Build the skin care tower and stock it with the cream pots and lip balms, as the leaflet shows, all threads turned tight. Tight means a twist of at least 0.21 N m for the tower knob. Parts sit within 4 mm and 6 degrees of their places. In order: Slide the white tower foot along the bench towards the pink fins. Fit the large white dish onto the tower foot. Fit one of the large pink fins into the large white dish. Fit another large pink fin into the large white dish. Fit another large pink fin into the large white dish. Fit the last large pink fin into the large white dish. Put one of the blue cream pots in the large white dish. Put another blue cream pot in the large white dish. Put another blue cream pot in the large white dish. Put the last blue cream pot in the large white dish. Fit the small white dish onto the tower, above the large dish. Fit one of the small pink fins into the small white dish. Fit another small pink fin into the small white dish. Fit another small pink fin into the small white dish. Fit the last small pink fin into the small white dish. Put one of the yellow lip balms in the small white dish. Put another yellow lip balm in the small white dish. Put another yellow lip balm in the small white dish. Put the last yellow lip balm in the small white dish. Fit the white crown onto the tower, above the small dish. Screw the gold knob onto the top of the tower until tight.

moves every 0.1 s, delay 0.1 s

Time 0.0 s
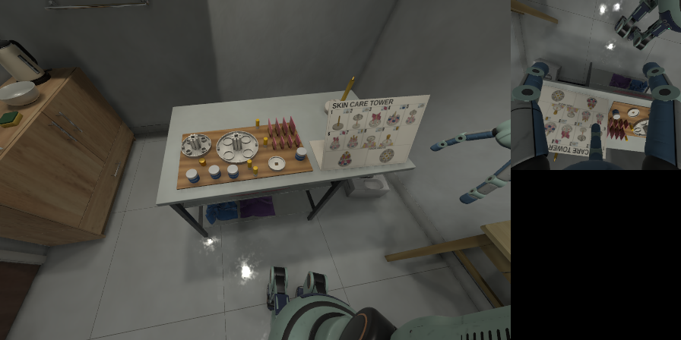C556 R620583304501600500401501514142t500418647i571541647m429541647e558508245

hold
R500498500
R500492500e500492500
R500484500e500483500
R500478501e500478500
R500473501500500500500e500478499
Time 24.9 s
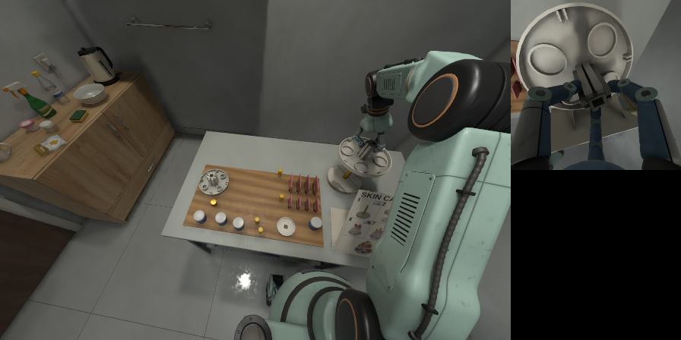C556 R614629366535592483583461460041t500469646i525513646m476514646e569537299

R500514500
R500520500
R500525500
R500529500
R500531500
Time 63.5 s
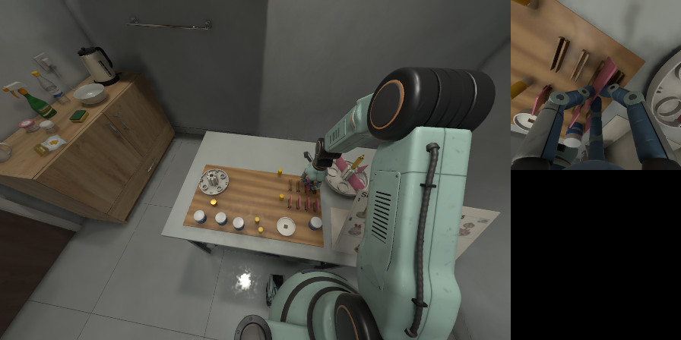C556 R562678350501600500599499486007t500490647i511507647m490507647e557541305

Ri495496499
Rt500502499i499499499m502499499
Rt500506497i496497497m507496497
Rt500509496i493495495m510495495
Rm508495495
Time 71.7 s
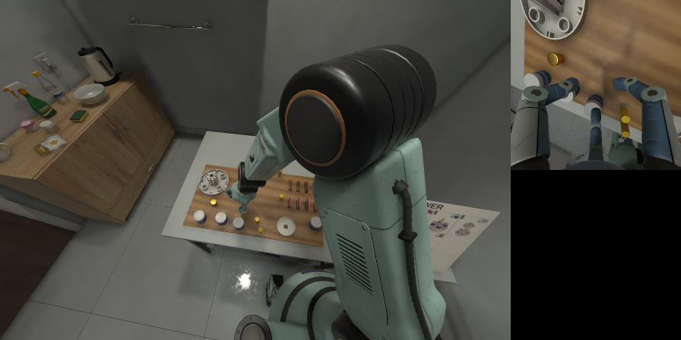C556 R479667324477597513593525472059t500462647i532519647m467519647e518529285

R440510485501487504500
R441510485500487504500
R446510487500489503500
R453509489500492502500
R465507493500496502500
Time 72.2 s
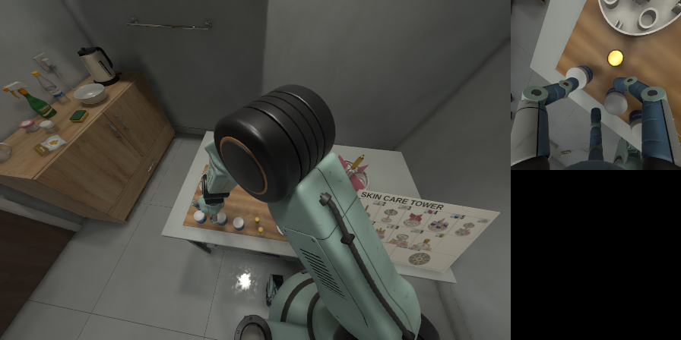C556 R448673315470595508595530495060t500462647i532519647m467519647e501538283

R477505496500498502500
R489502498
R497501500
hold
hold
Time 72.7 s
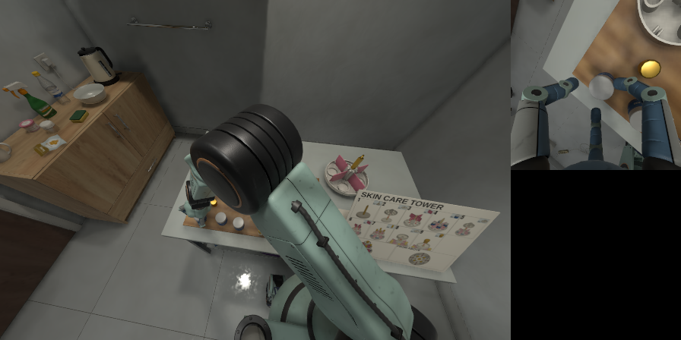C556 R437675312468595506595532499060t500462647i532519647m467519647e495542282

hold
R500507501
R501514502
R501516501
R500516500
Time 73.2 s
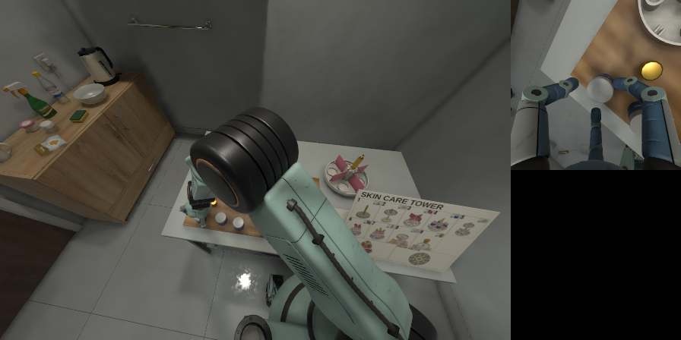C556 R437678313468595506595532498060t500462647i532519647m467519647e494545284

R499514500
R500512500
R500506500
hold
hold
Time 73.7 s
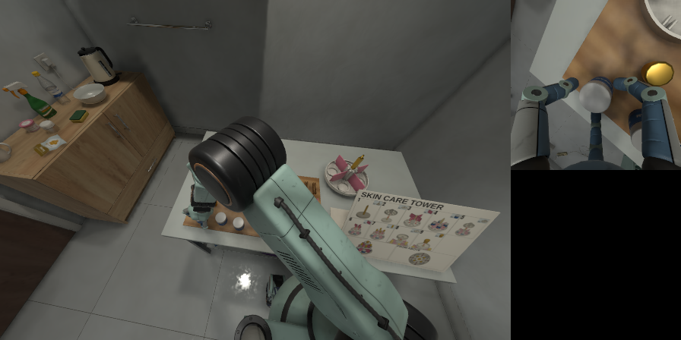C556 R437685313468595506595532498060t500462647i532519647m467519647e492549286

R500500500
hold
Rt500505500i495496500m505497500
hold
Rt500505500i495496500
Rt500506500i494497500m505497500
Rt500505500i494497500m505497500
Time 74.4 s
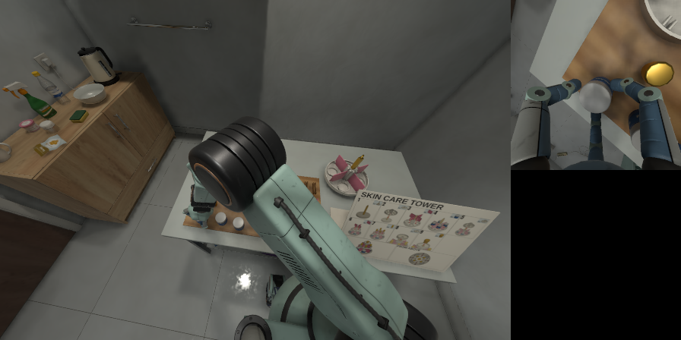C556 R437685313468595506595532498049t500467647i528516647m471517647e492549286

Rt500505500i498500499m505497500
Rt500503499i495497498m504498499
Rt500507497i489494495m509495496
Rt500511496i484491494m514492494
Rt500511496i484491494m515491494
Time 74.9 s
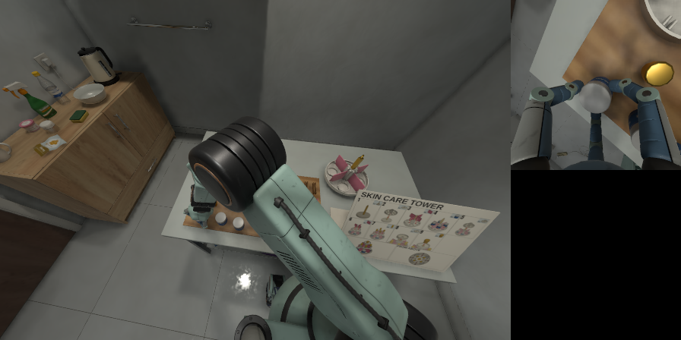C556 R437685313468595506595532498043t500471647i526515647m474515647e492549286

Ri484491494
Rm515492494
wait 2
R501489500
R503478501
R512470502
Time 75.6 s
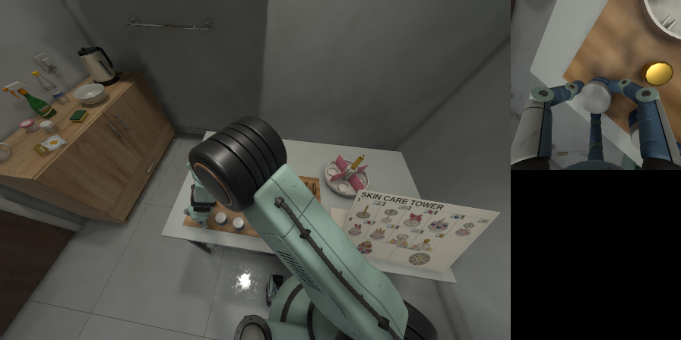C556 R438683313468595506595532499042t500472646i525514647m474515647e493548285

R524467504
R537465507
R548466509
R554469510500500499500
R556473511
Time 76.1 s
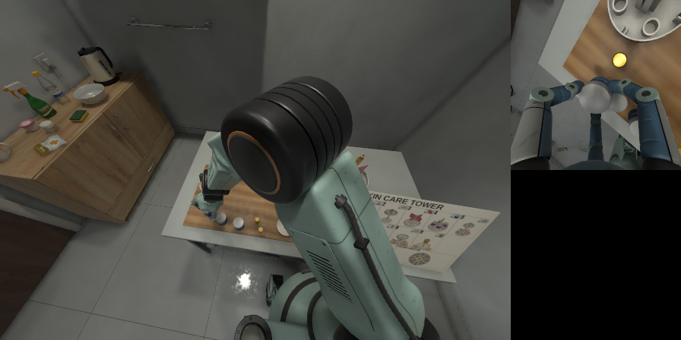C556 R453665316468594507595533499042t500472646i525514647m474515647e507532282

R557477511
R558479511
R560481512
R560483512
R560485512
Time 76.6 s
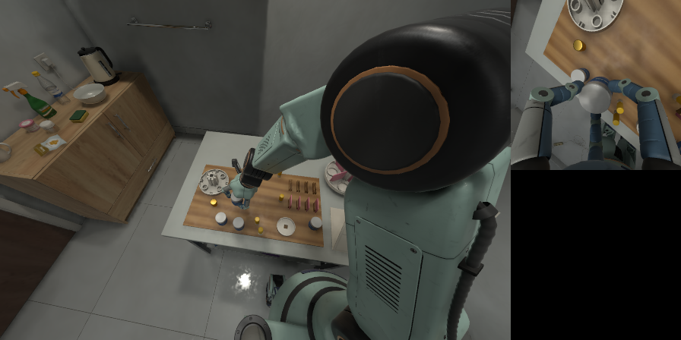C556 R484652322468594507595532499042t500472646i525514647m474515647e529520278

R560486513
R562488513500501499500
R562489513
R562490513
R561492513
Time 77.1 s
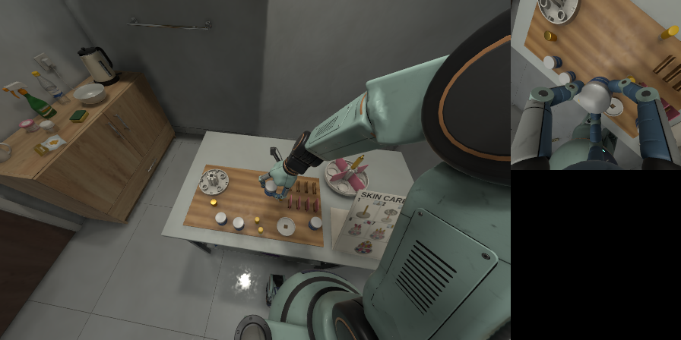C556 R517645328468594507595532498042t500472646i525514647m474515647e546515274

R561493514
R562494514
R561495514
R562497513
R563499513
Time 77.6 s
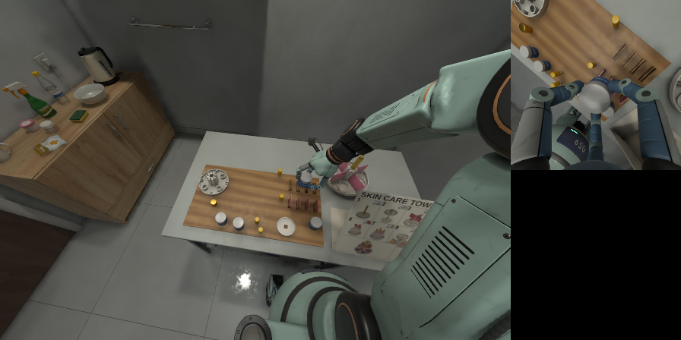C556 R549641335468595506595532497042t500472646i525514647m474515647e558516275

R563500513
R563502514i485492494m516493493
R562504513
R563507512
R562510512
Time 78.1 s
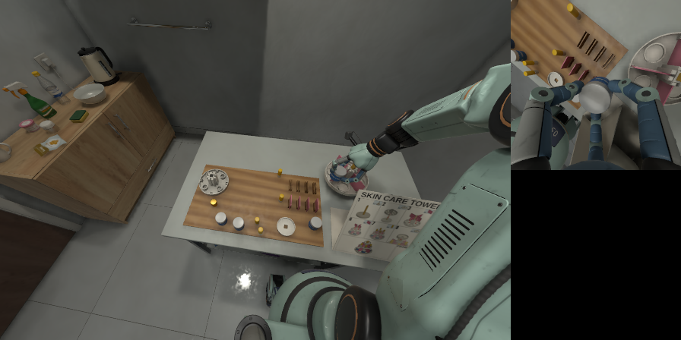C556 R583641342468595506595532497042t500472646i525514647m474515646e573523282

R561514512
R559517511
R556523512
R550528513
R542534514
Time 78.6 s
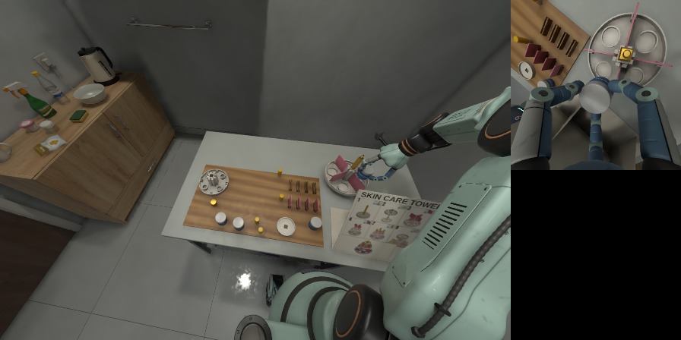C556 R616649349468595506595532497042t500472646i525514647m474515646e592538291

R531538514
R516540514
R505540513501501499500
R499533510
R497521507
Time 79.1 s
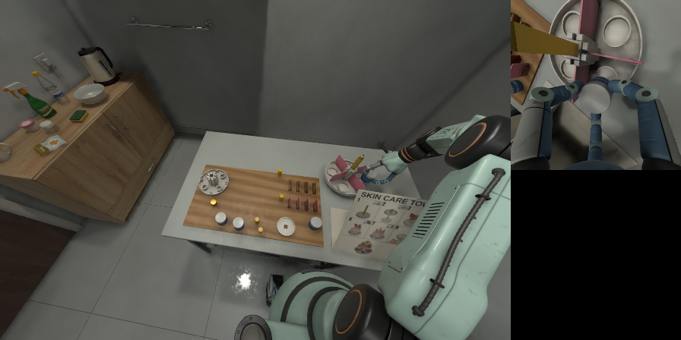C556 R630669356468595506595532497042t500472646i525514647m474515646e603560299

R497510503
R498503501i484493494m515492494
hold
hold
hold
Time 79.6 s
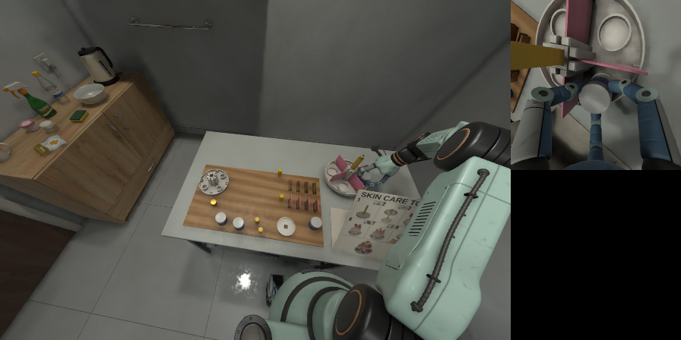C556 R629675358469595506595532497042t500472646i525515647m474515646e604563301

R500501501
R499503501500500499500
R499506500
R500507500
R500507500
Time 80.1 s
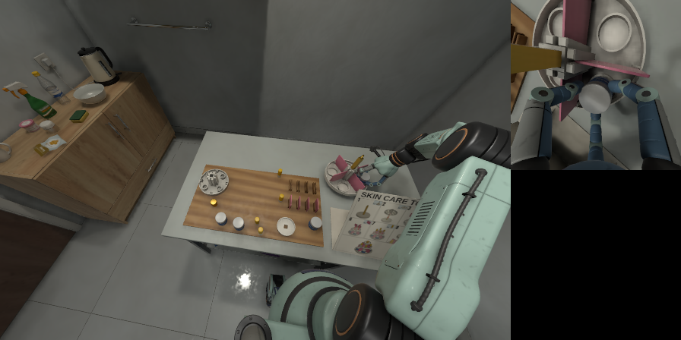C556 R629677358470595506595531497042t500472646i525515647m474515646e603564301

R500506500
R500506500
R500506500
hold
hold
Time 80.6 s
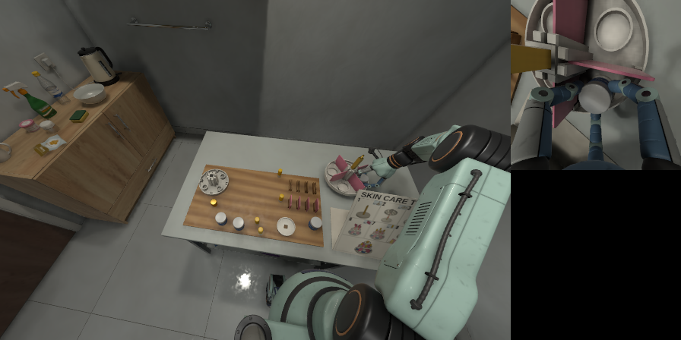C556 R629680358470595507595531497042t500472646i525515647m474515646e604566302

Rm516494494
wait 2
R500502500t500505499i492496498m508497498
Rt500499500i499500500m500499500
Rt500498500i502501500m498501500
Rt500496500i503502500m497502500
Rt500496500i504502500m497502500
Ri503502500
Rm499501500
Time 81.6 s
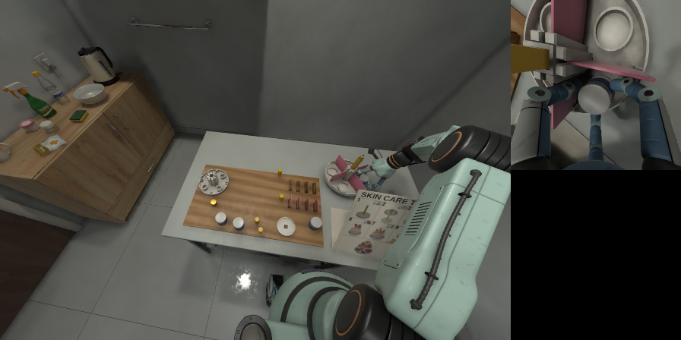C556 R629681358470595507595531497051t500467647i529516647m470517647e604567302

Rt500499500
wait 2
R500492500
R500483500
R499479499500499500500
R498478497
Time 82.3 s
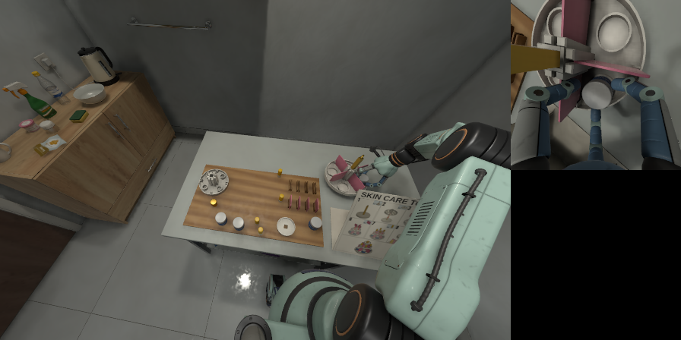C556 R629676358470595507595531497054t500465647i530517647m470517647e603564301

R494475495499498500500
R490472492499495500500
R482471485499491499500
R473472478499488499500
R465478474499485499500
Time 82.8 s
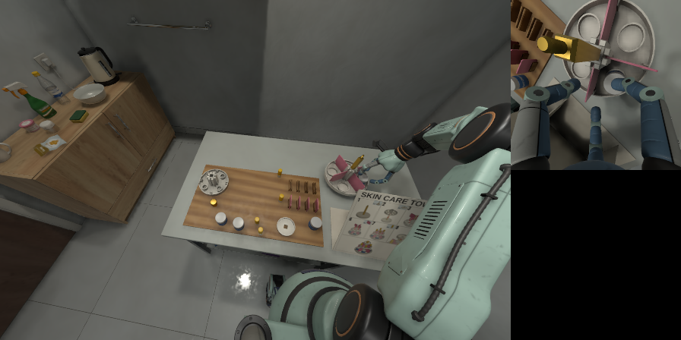C556 R622662352470595503595529507054t500465647i530517647m470517647e598552297

R458485473499481498500
R452491476498478497500
R448497480498476497500
R444504485499474497500
R442508488499473497500
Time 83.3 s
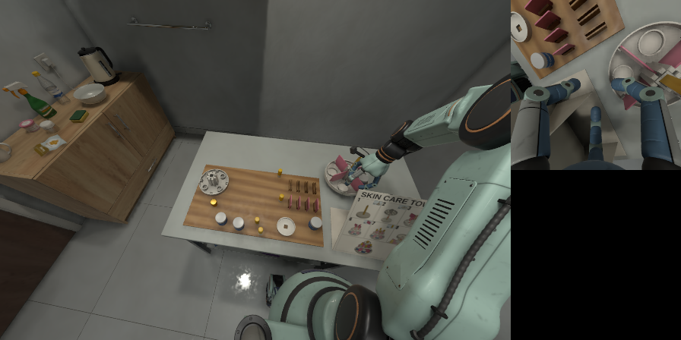C556 R597656339477597491587525543054t500465647i530517647m470517647e583535292

R442511488499472497500
R445514486500471497500
R451516480501471497500
R458519473501472497500
R469521466501474497500
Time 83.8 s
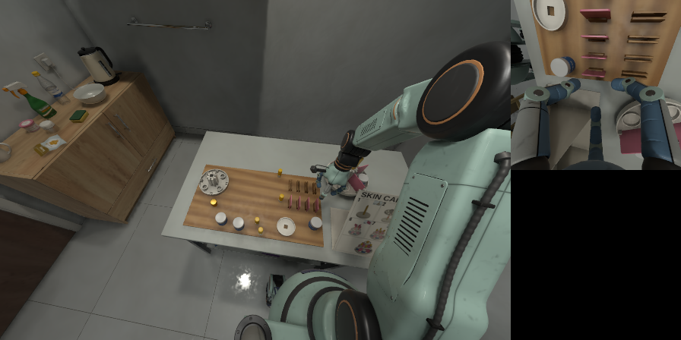C556 R568664330491598482554520582054t500465647i530517647m470517647e565530294

R479522461501477498500
R490521459501482499500
R499519460501487499500
R503514470501492499500
R505509481
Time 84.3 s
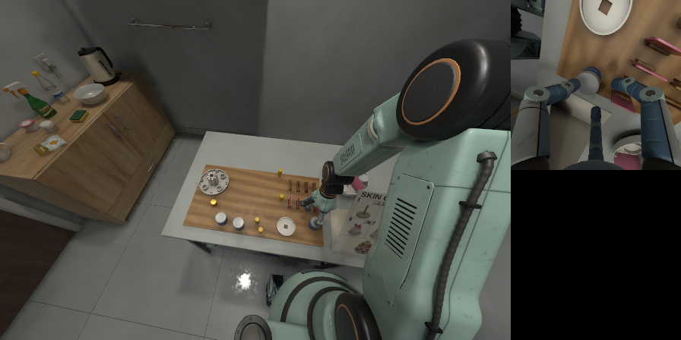C556 R561675309501599483523516596054t500465647i530517647m470517647e558530295

R504504492
hold
R500500499
hold
hold
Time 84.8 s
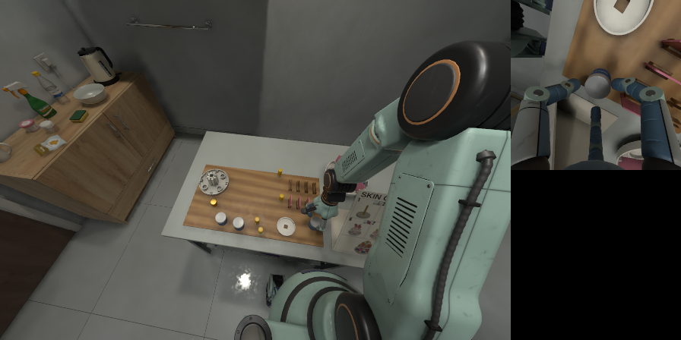C556 R563676306501599483521516596054t500465647i530517647m470517647e559530295

hold
R500508500t500497500i503502500m497501500
R500516499
R500518499m498501500
R501515500500500500500
R500508500
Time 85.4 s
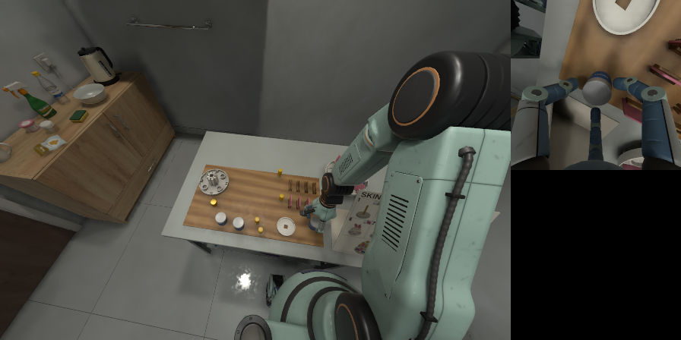C556 R563681305501599483522516596059t500463647i533519647m467518647e559534299

R500503500
R500500500
hold
Rt500505500i495497500m504498500
hold
Rt500505500i495497500m504498500
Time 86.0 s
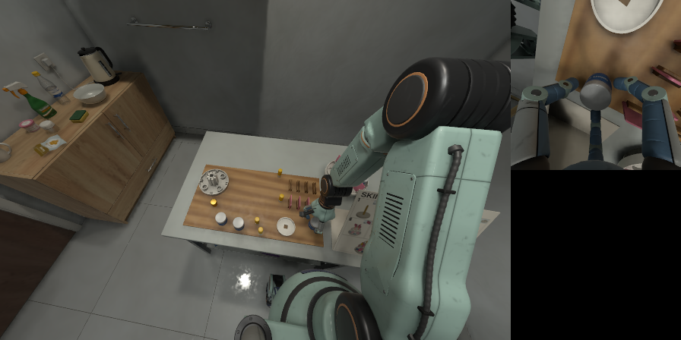C556 R563684306501599483521516596058t500463647i532519647m468518647e560536301

Rt500505500i495497500m504498500
Rt500505500i495497500m504498500
Rt500505500i495497500m504498500
Rt500501500i500500499m504498500
Rt500503499i496498498m502499499
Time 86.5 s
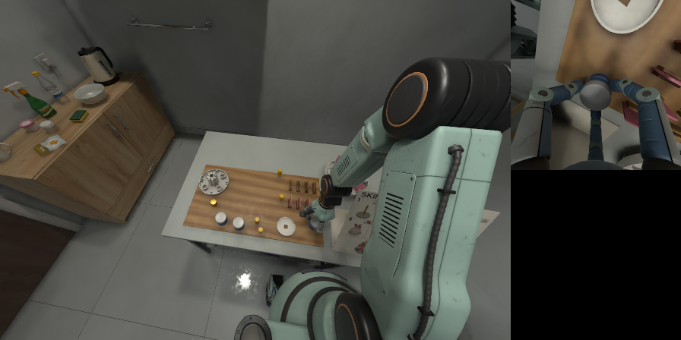C556 R563684306501599483521516596044t500471647i526515648m474515647e560536301

Rt500507497i490494496m507496497
Rt500511496i485491494m512493495
Rt500512496i484490494m514492495
hold
Ri485491494
hold
Rm514492494
R500498500
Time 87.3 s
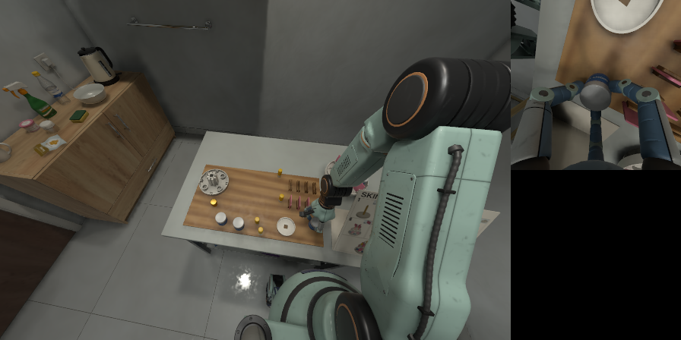C556 R563684306501599483521516596041t500472646i525515646m475515646e560536301

R500489501
R499478503
R498467511500499500500
R496459521500498500500
R494458532500497500500
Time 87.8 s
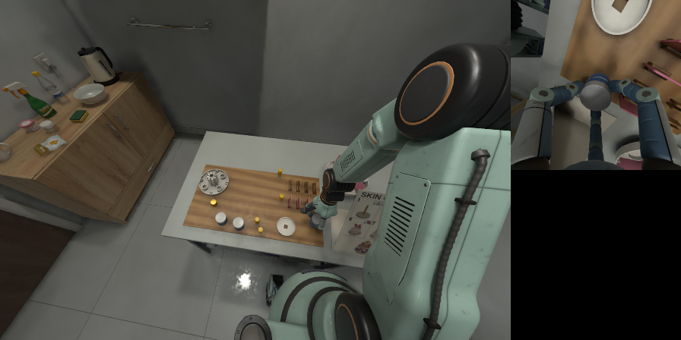C556 R562675308501599483521516597041t500472646i525515646m475514646e558529294

R494460540500497500500
R499465545499496500500
R506470549499496500500
R516477551500497500500
R524482551501497500500
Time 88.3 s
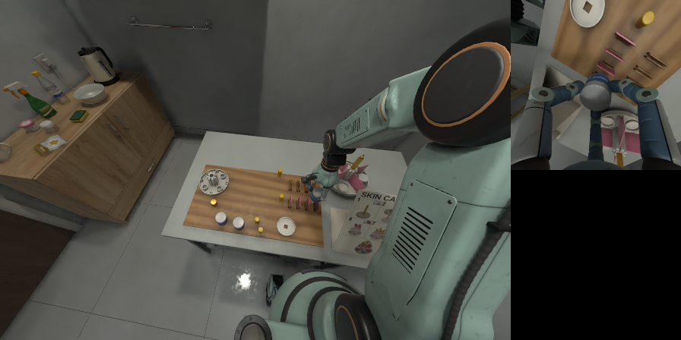C556 R562654330503599483515516598041t500472646i525515646m475514646e556524288

R531488549501497500500
R535492548500497500500
R539495547500497500500
R540498545501498500500
R542502544501498499500
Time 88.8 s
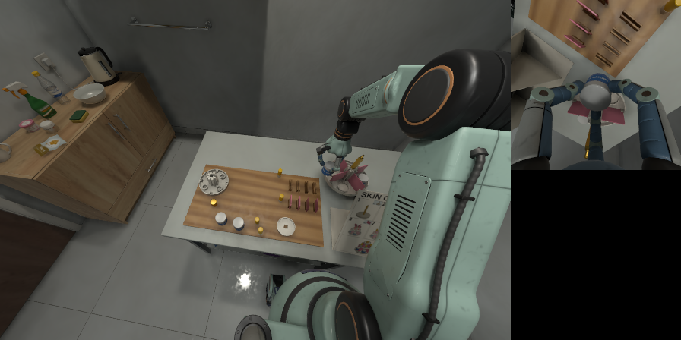C556 R579648357503598483509517598041t500472646i525515646m475514646e563534299

R542505542501497499500
R544509540501496500500
R545513537501496499500
R544520531501497499500
R541525524501497499500
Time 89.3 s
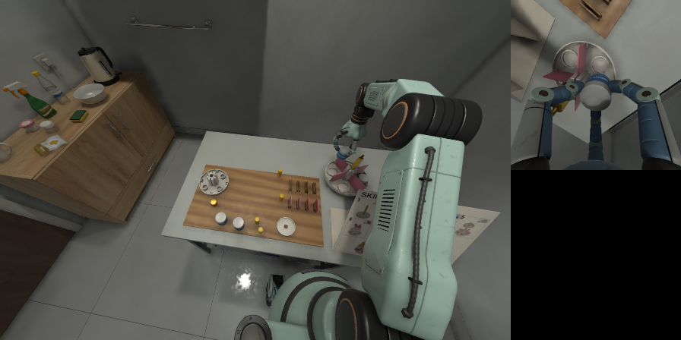C556 R602651379504598483504517599041t500472646i525515646m475514646e575558313

R536529514501496499500
R529531506
R520533496501498499500
R512532488
R505524486501499500500i486490494m514493494
